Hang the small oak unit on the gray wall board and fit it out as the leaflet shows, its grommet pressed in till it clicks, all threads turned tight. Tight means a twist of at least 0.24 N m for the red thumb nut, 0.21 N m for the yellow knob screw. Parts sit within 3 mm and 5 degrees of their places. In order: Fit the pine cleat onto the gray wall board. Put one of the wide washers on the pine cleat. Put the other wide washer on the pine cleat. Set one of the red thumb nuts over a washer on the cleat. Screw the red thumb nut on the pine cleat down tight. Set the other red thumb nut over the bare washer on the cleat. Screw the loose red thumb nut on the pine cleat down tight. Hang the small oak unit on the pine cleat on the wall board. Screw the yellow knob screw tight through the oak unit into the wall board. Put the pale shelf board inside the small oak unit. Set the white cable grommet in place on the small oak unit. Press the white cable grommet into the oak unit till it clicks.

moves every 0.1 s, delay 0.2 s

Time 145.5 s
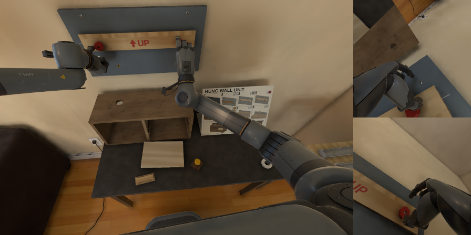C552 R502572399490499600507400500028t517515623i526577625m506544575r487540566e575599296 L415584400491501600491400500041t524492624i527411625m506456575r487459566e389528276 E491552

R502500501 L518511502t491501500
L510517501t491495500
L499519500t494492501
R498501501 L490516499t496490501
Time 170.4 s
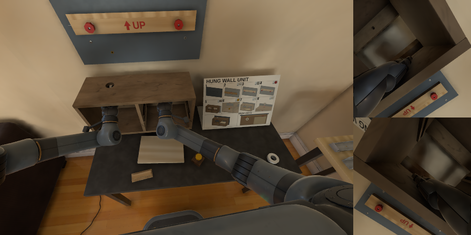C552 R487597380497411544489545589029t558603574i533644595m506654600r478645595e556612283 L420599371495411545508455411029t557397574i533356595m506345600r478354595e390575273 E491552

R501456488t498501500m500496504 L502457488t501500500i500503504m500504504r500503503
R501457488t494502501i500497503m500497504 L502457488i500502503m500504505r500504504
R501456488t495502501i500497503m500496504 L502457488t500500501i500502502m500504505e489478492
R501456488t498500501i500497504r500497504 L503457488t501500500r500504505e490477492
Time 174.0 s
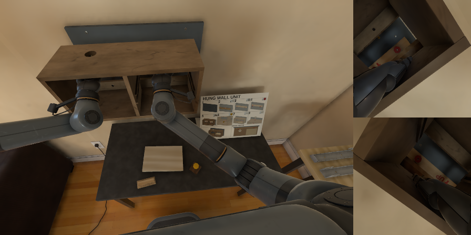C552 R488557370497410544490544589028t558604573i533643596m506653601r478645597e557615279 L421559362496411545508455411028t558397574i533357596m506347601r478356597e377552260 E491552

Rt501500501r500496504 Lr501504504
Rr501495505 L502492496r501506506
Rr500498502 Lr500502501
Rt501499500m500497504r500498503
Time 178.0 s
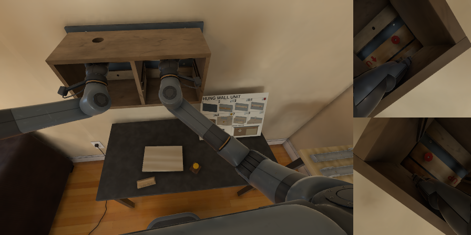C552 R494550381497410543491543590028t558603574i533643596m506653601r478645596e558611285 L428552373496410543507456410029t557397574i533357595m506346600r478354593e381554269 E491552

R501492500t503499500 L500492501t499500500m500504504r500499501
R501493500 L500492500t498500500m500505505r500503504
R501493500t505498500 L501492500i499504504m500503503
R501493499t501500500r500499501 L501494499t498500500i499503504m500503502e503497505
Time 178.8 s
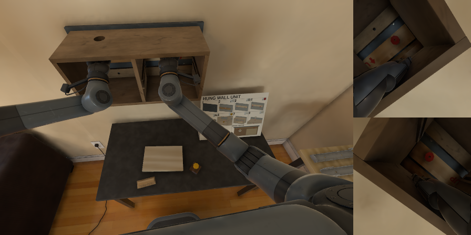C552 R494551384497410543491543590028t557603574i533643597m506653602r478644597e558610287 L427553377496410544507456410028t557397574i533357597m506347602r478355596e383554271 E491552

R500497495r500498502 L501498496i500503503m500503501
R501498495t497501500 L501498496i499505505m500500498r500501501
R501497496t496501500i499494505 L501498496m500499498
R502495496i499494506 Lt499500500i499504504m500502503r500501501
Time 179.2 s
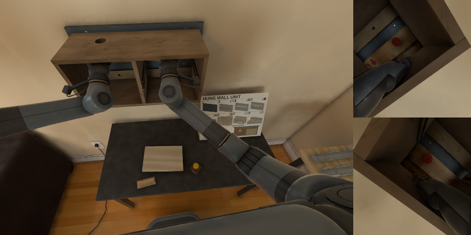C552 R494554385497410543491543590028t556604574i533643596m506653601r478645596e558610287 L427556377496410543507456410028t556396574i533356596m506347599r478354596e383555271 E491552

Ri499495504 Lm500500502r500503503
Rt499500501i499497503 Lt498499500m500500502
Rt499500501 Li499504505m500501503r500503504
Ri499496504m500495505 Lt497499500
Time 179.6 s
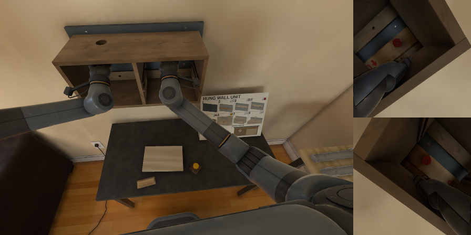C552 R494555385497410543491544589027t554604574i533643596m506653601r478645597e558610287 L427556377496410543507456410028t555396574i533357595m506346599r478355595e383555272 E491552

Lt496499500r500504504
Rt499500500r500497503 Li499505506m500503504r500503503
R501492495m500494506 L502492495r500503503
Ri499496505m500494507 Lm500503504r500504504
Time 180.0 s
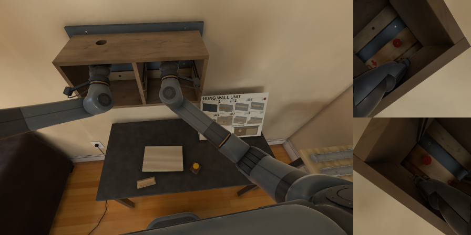C552 R494554385496410543490543590027t554604574i533642596m506653601r478644597e559610287 L427556377496410544507456410028t553395574i533356596m506346600r478355596e383555272 E491552

Li499505505r501504505
Rr500497503
R501493496i499497504m500495505 L501493496503500501500m500503504
R501494497504500500500r500497503 L501494497504500501500i499505505
R501495497m500496505r500497504 L501495497t499500501m500504504
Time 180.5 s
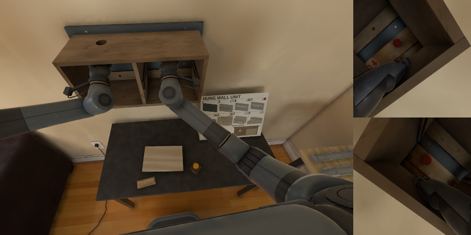C552 R494554385496410543491544590026t553604574i533642597m506652602r478644597e558610287 L427557377496410544507456411027t552395574i533357596m506346601r478355597e383555272 E491552

R501497497i499497503 L501497497m500506506
R501498497 L501497498i499505506
R501498497m500496504r500498503 L501497498i499505506m500503502
R501498497 L501498498m500503503
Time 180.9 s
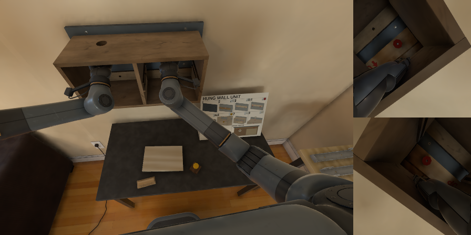C552 R493556385496410543491543590027t553604574i533643597m506653602r478644597e559609288 L427558378497410543507456410026t552395574i533358596m506347601r478356597e384556272 E491552

R501500498r500499502 L501500498
R501504499501500501500r501495505 L501503499502500500500t501500500i499504504m500503504
R501507500500500501500t501501500m500496504r500498501 L500507500501500500500t503500500m500503503
R501510501499501500500t503500500 L500510500500500500500t504501500m500501501
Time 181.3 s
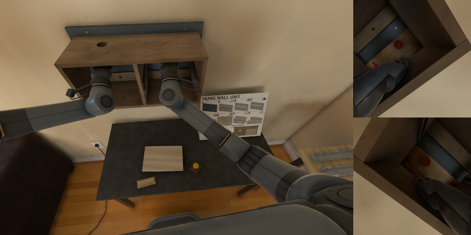C552 R493557386496409542491542590026t553604574i533642597m506652602r478643599e559609289 L427559378497410543507457410025t551395575i533359598m506348602r478357599e384557274 E491552

R500511501t504499500i500502498m500502498r500502496 L501511501498500500500t505501499i500501501m500499499r500499499
R500509501499500500500t503499500m500504496r500504495 L500508501t501500499i500497497m500497497r500497497
Ri500503497r499505494 Lt501500499i500496496
L500501500t501500500
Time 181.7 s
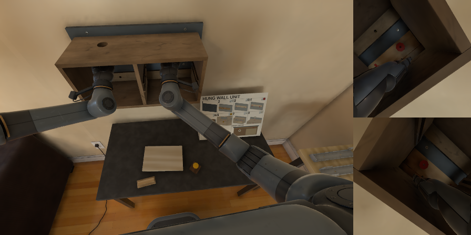C552 R493561387497410543491543590025t557604574i533641598m506650605r479639603e559610289 L427563379497410544507456410024t557396574i533362601m506349604r478358600e385559275 E491552

R500499500 Li500498498m500499499r500500499
hold
Lt501501500
Rr500499500 Lt500501500
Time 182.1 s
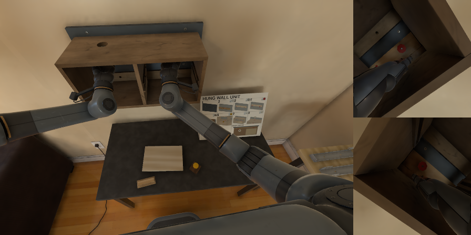C552 R493561387497410543491543590028t558603574i533643596m506653602r478642601e559610289 L427563379497410544508456411028t558397574i533358597m506347602r478356598e385559275 E491552

Lt499500500
Rr500503496
Lt500499500
hold
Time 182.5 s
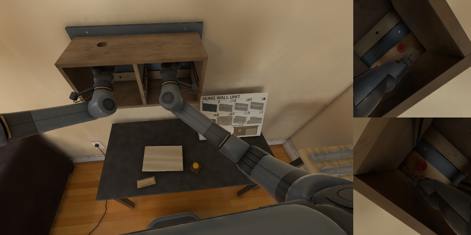C552 R493561387497410543491543590028t558603574i533643596m506653602r479639604e559610289 L427563379497410544507456411028t558397574i533357597m506347601r478356597e385559275 E491552

R501500491 L501500491
R503500474 L503500474
R504499460 L504500460e487494482
R505498453 L505499454e487492481
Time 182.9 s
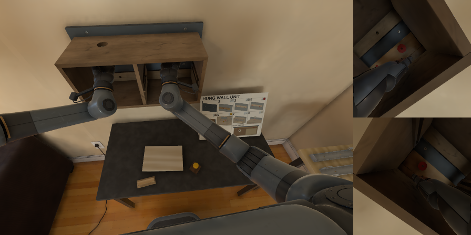C552 R494562384497410543491544590028t558603574i533643596m506653602r478641601e560612285 L427564376497410544507456411028t558397574i533357597m506347601r478356597e383559272 E491552

R505499454 L505500454
R505501456 L505501455
R505501457 L505501457
R504501456 L505501456
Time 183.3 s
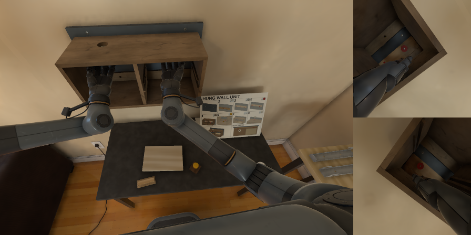C552 R496561365496410544491544589028t558603574i533643596m506653602r478641601e565618273 L429564358497411545507455411028t558397574i533357597m506347601r478356597e377556263 E491552

R504500455 L505501455
R505500455 L505501455e494495484
R504500464 L504500464
R502500482 L502500483
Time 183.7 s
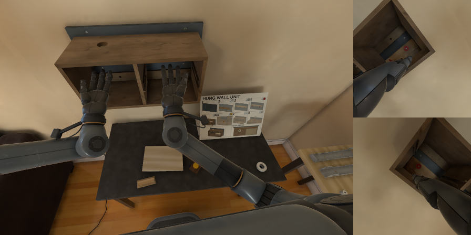C552 R498562346496410544491544589028t558603574i533643596m506653602r478641601e570621260 L431564338497411545507455411028t558397574i533357597m506347601r478356597e373554254 E491552

L501501497
hold
hold
hold
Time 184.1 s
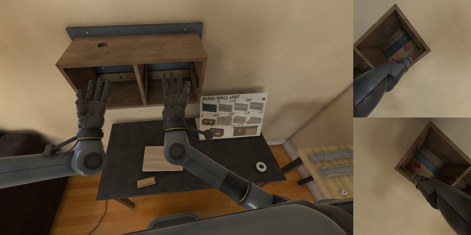C552 R499563339497410544491544589028t558603574i533643596m506653602r478641601e571621257 L432565331497410544507456411028t558397574i533357597m506347601r478356597e373555253 E491552

hold
R500499498 L500499498
hold
L500500500
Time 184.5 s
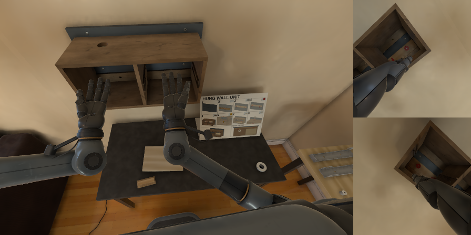C552 R499562339497410543491543590028t558603574i533643596m506653602r478641601e571621257 L432565331497410544507456411028t558397574i533357597m506347601r478356597e373555253 E491552

hold
hold
R500491503 L500491504
R499483507 L499483510
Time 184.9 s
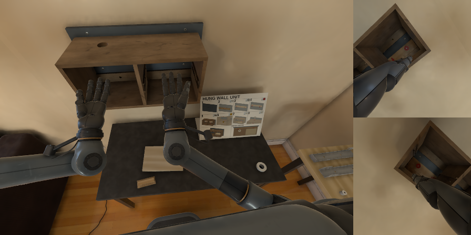C552 R498562338497410543491543590028t558603574i533643596m506653602r478641601e571621257 L432565331496410544507456411028t558397574i533357597m506347601r478356597e373554253 E491552

R499481509 L499480512
R499483509 L499482511
R500489505 L499488506
hold
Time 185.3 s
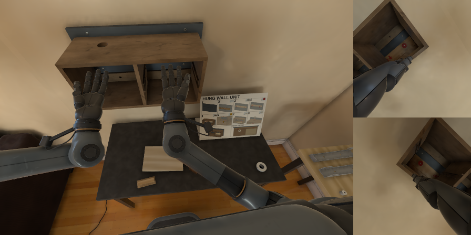C552 R498555342497410543491543590028t558603574i533643596m506653602r478641601e567621260 L432557335496410544507456411028t558397574i533357597m506347601r478356597e373551252 E491552

hold
hold
hold
hold
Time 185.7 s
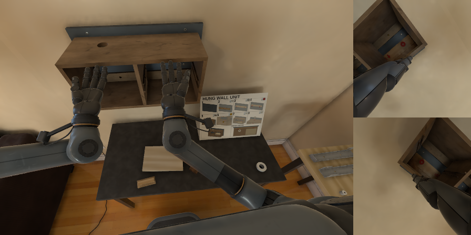C552 R498554342497410543491543590028t558603574i533643596m506653602r478641601e567621260 L431556336497410544507456411028t558397574i533357597m506347601r478356597e373550252 E491552

R500500501 L500500501
R500501502 L500501502
hold
hold
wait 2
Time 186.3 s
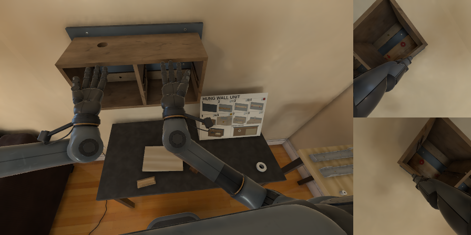C552 R498554343497410543491543590028t558603574i533643596m506653602r478641601e567621261 L431556336497410544507456411028t558397574i533357597m506347601r478356597e373551252 E491552

R500499500 L500499500
R500499502 L500499502
R500500504 L500499504
R500501505 L500500505
R499500505 L500500504
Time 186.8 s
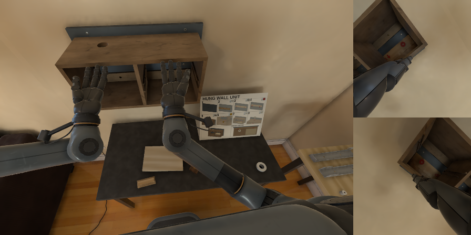C552 R498554344497410543491543590028t558603574i533643596m506653602r478641601e567621261 L431556337497410544508456411028t558397574i533357597m506347601r478356597e373551253 E491552

R499500504 L499500504
R500500500 L500500500
hold
hold
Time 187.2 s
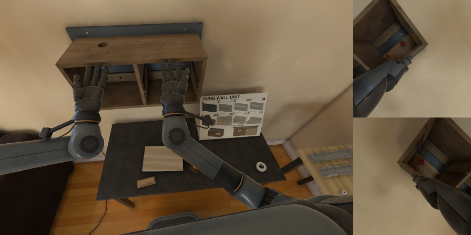C552 R498554345497410544491544589028t558603574i533643596m506653602r478641601e566621262 L431556338497410544507456411028t558397574i533357597m506347601r478356597e373551254 E491552

hold
hold
hold
R501499493 L500500493
R502499485m500500499 L501500485
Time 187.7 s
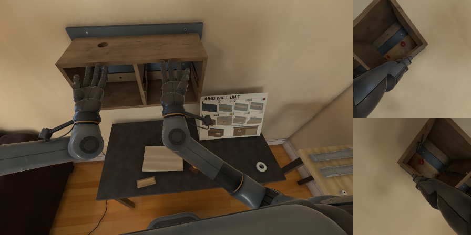C552 R498554344497410544491544590028t558603574i533643596m506653602r478641601e566621262 L431556338497410544507456411028t558397574i533357597m506347601r478356597e373551253 E491552

R502500477 L503499477
R502499474 L503499474
R502499483 L502500483
L501500495
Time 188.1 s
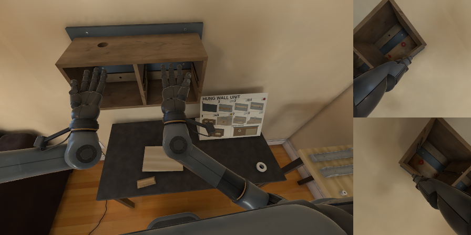C552 R499554336497410544491544589028t558603574i533643596m506652601r478641601e568622256 L432556329497410544507456411028t558397574i533357597m506347601r478356597e372550249 E491552

hold
R500501502
hold
hold
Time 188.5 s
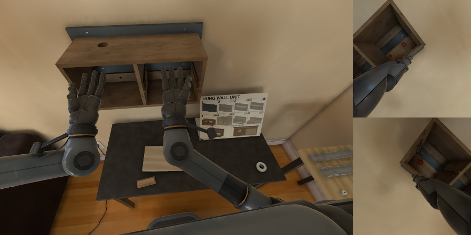C552 R499554334497410544491544590028t558603574i533643596m506653601r478641601e569622255 L432556328496410544507456411028t558397574i533357597m506347601r478356597e372550248 E491552

R500499498 L500499498
R500499498 L500500498
L500500499
hold
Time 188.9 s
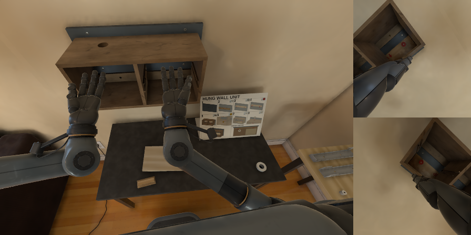C552 R499554334497410543491543590028t558603574i533643596m506653601r478641601e569622255 L432556328496410544507456411028t558397574i533357597m506347601r478356597e371550248 E491552

hold
hold
B500500508
B500500523
R499500500 B500500541
